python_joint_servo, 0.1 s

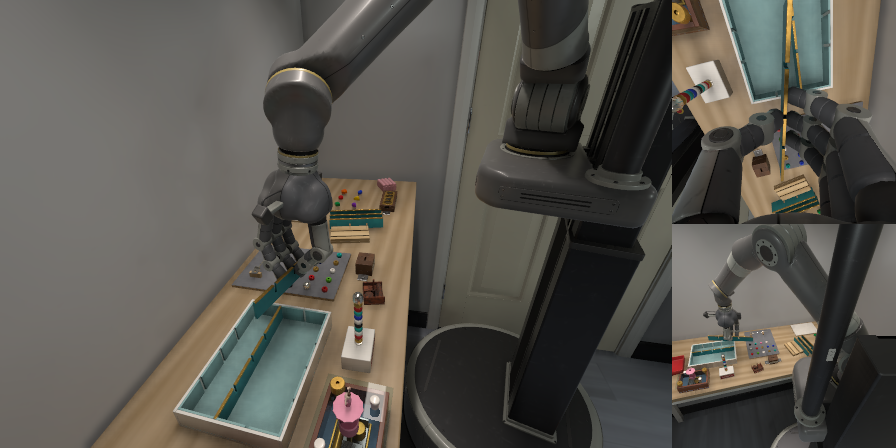R joints -77 37 -28 99 5 51 29, 411 477 155, 12 4 -99, 99 -1 12, 0, tips 0 -11 175, 30 10 178, 0 11 177, -30 11 177. Torso joints 799. Camera 121 849 485, 42 -77 -48, -89 -46 -5
arm.servo_j([-1.344, 0.642, -0.494, 1.720, 0.081, 0.886, 0.503])
arm.gripper.move(0.000)
arm.move_thumb(0.000, -0.011, 0.175)
arm.move_index(0.030, 0.010, 0.178)
arm.move_middle(0.000, 0.011, 0.177)
arm.move_ring(-0.030, 0.011, 0.177)
torso.move(0.799)

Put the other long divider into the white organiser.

arm.servo_j([-1.331, 0.719, -0.421, 1.587, 0.066, 0.915, 0.428])
arm.move_thumb(0.000, 0.007, 0.166)
arm.move_index(0.030, 0.001, 0.174)
arm.move_middle(0.000, 0.002, 0.174)
arm.move_ring(-0.030, 0.002, 0.174)
